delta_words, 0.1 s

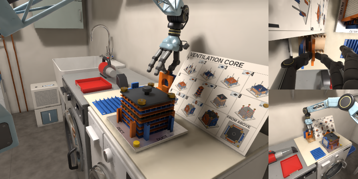R 184 233 907, -9 100 -4, -86 -10 -50, 3, tips 0 -14 175, 30 95 176, 0 13 177, -30 97 176. Base. Camera 402, 1 36 93, 100 -3 0

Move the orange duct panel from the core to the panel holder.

R down 5 close 3t500520490i500500500m500470483r500500500 B500500500
